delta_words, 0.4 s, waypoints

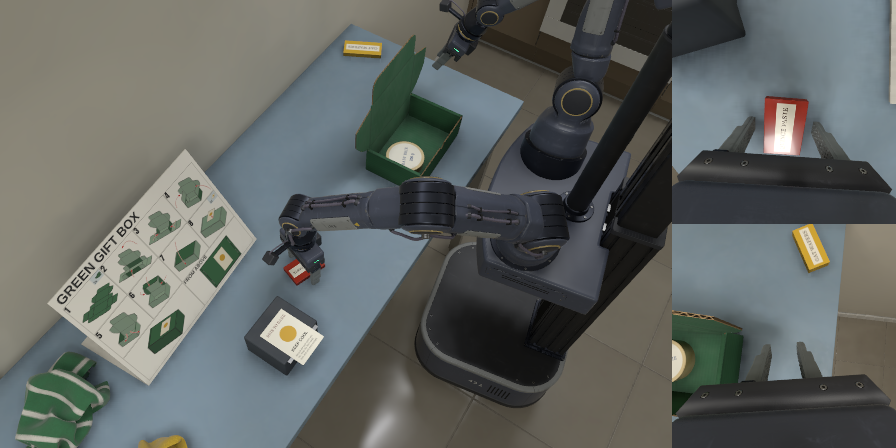R 286 1157 1255, -41 90 17, 38 0 93, 36. L -77 1270 674, 0 100 0, -61 0 79, 81. Base. Camera 1284, 0 85 53, 100 0 0

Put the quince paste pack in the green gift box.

R right 0 L right 0 tipaway 0 close 16 B500500500
